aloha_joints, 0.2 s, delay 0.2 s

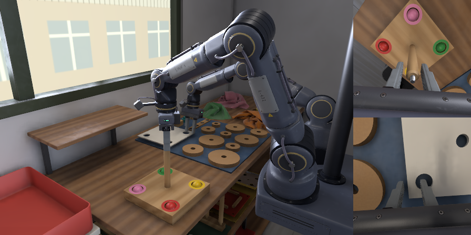R joints -8 68 -25 49 14 66 82, 654 -177 50, 0 17 -98, 100 0 0, 32. L joints 16 17 14 101 -27 65 -131, 433 291 205, 0 0 -100, 64 -77 0, 34. Torso joints 497. Base. Camera -85 923 591, 57 -75 -34, -80 -60 0
[0.280, 0.291, 0.246, 1.761, -0.464, 1.128, -2.279, 0.31, -0.144, 1.184, -0.432, 0.849, 0.244, 1.150, 1.438, 0.29, 0.497, 0.000, 0.000, 0.000]

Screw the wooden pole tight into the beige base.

[0.173, 0.284, 0.117, 1.763, -0.429, 1.113, -1.434, 0.31, -0.144, 1.184, -0.432, 0.849, 0.244, 1.149, 1.438, 0.29, 0.497, 0.000, 0.000, 0.000]
